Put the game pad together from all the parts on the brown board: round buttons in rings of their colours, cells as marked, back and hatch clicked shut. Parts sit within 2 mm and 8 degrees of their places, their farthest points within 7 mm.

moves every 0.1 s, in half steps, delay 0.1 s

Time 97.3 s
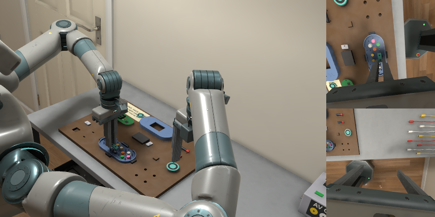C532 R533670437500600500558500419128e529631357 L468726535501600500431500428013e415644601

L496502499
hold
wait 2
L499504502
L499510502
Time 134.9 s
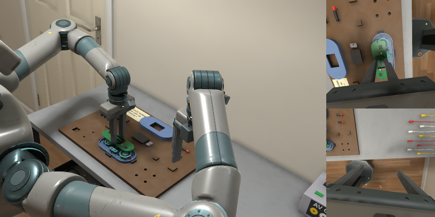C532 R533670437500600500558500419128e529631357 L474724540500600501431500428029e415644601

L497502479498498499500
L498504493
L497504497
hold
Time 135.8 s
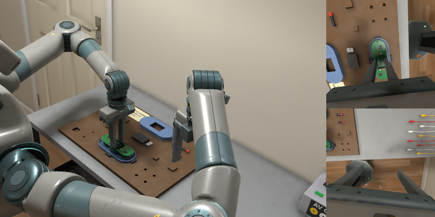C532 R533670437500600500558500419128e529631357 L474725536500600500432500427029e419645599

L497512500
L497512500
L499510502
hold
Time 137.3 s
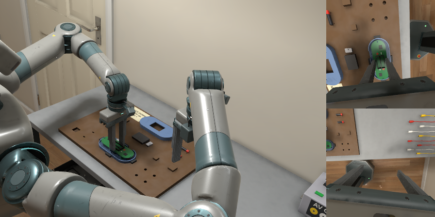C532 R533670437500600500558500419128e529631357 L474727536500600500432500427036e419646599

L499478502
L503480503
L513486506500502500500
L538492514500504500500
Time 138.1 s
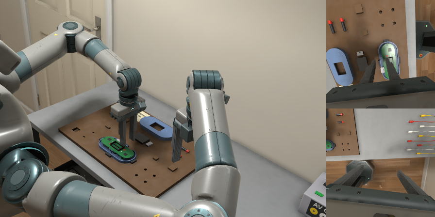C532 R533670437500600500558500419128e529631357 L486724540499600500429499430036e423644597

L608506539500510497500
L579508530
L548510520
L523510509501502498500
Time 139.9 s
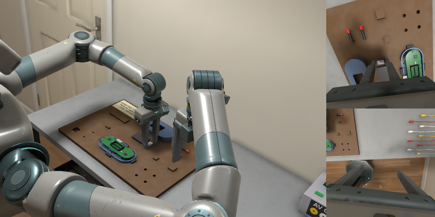C532 R533670437500600500558500419128e529631357 L505731546500600500425500434036e433651591

hold
L497498500500500500497
hold
hold
L497498500501500498497
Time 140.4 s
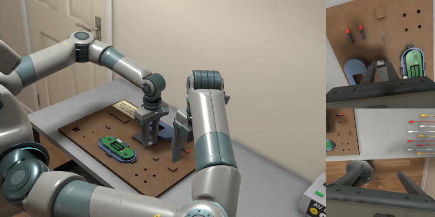C532 R533670437500600500558500419128e529631357 L505732546500600500425500434033e433651591

hold
L497498500500500500497
hold
L497498500500500500497
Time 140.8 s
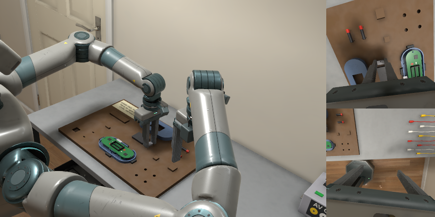C532 R533670437500600500558500419128e529631357 L505732546500600500425500434027e433651591

hold
L497500500500500500497
hold
hold
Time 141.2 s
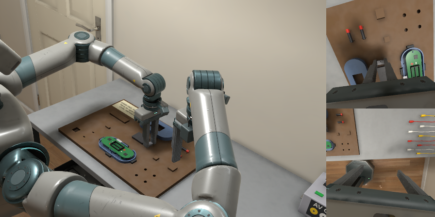C532 R533670437500600500558500419128e529631357 L505732546500600500425500434025e433651591

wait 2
L498496499
L501494498
L504494495
L506494492
L506498490
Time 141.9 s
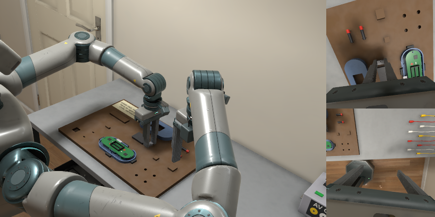C532 R533670437500600500558500419128e529631357 L505731546499600500425500434025e434651590

L506500490
L504502493
L501502496
hold
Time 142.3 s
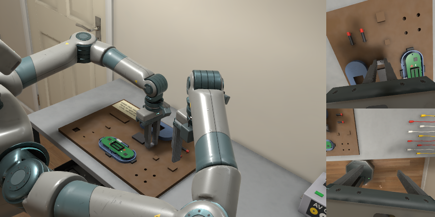C532 R533670437500600500558500419128e529631357 L507731544499600500425500434025e436651589

hold
hold
L497500500498502499509
hold
hold
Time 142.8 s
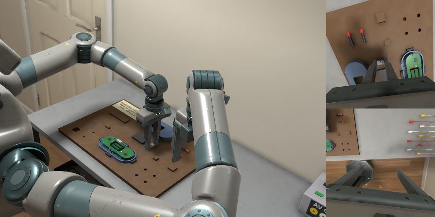C532 R533670437500600500558500419128e529631357 L507732544500600500425500434034e435651589

hold
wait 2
L493498505
L489498509
L489498509
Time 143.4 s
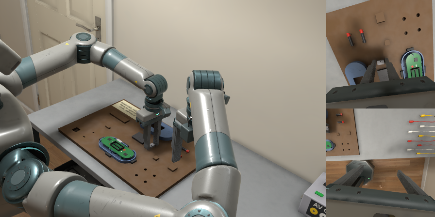C532 R533670437500600500558500419128e529631357 L507732544500600500425500434034e435651589

L492498509
hold
L496498502
hold
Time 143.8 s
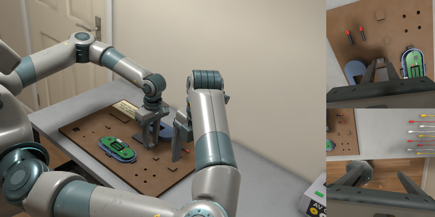C532 R533670437500600500558500419128e529631357 L506732546500600500425500434034e434651590

hold
L497498500500500500497
hold
L497498500501500498497
hold
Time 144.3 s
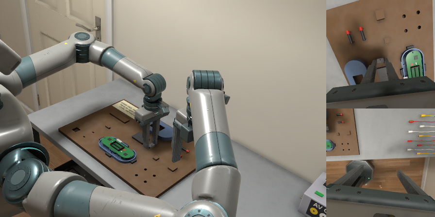C532 R533670437500600500558500419128e529631357 L506732545500600500425500434031e434651590

L497498500500500500497
hold
L497498500500500500497
hold
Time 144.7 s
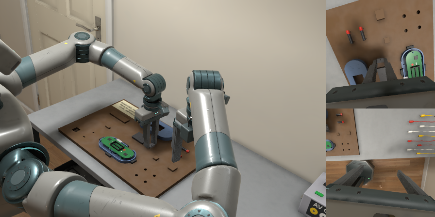C532 R533670437500600500558500419128e529631357 L505732546500600500425500434026e434651590

hold
L497498500500500500497
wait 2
L499492502e503490497
L497486500e503488497
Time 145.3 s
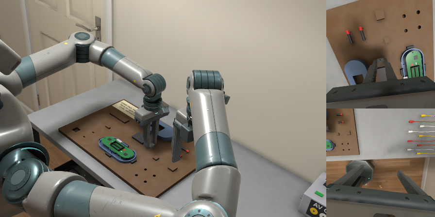C532 R533670437500600500558500419128e529631357 L505732545500600500425500434025e434651590

L499478502
L497474500
L497466500500504500500
L494460498500508500500
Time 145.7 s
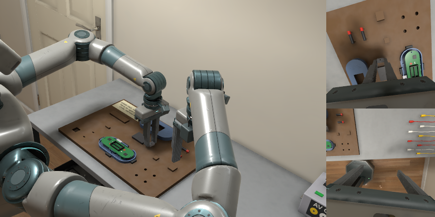C532 R533670437500600500558500419128e529631357 L506729546500600500424500434025e434648590

L488462495500522500500
L481470492500538500500
L471482488500560500500
L462490486500578500500
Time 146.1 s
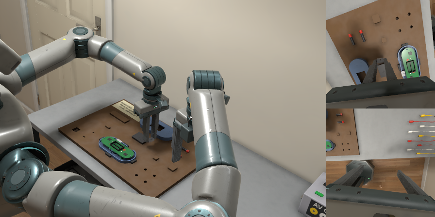C532 R533670437500600500558500419128e529631357 L504724545500600500418500442025e433646591

L456494484500592500500
L453496481500600500500
L452498480500604500500e480502514
L452500480500604500500
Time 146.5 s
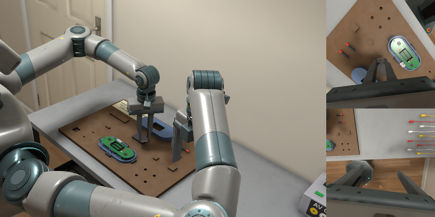C532 R533670437500600500558500419128e529631357 L498722542500600500400500492025e429646593

L453500481500602500500
L455500482499598502500
L460502485499586502500
L468506486500570500500
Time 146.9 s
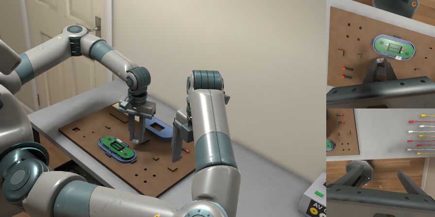C532 R533670437500600500558500419128e529631357 L491723539500600500408500540025e427647595

L477508491500546500500
L485510496500528500500
L491510498
L496510499
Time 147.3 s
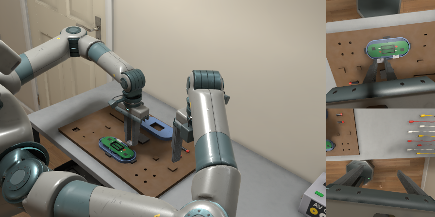C532 R533670437500600500558500419128e529631357 L487724538500600500426500568025e425649596

hold
L497504500
hold
hold
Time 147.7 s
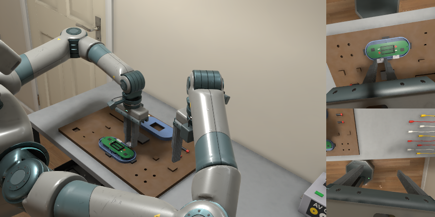C532 R533670437500600500558500419128e529631357 L487725537500600500427500569025e426649596

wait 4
L497504500
L497512500
L497518500
L497520500
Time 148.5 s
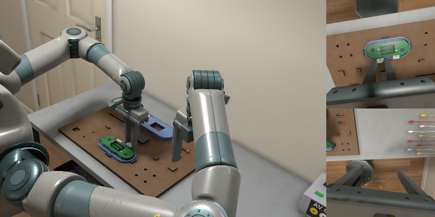C532 R533670437500600500558500419128e529631357 L487727537500600500427500568025e426651596

L497518500
L497514500
hold
hold
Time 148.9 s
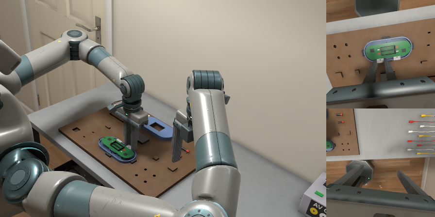C532 R533670437500600500558500419128e529631357 L487730537500600500427500568025e426652596

hold
L497500500500500500504
hold
hold
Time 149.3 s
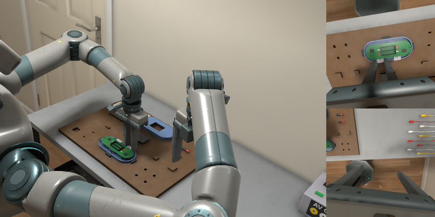C532 R533670437500600500558500419128e529631357 L487730537500600500427500568029e426652596

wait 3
L497494500500500500525e501492498
L497488500
L497478500
L500472500
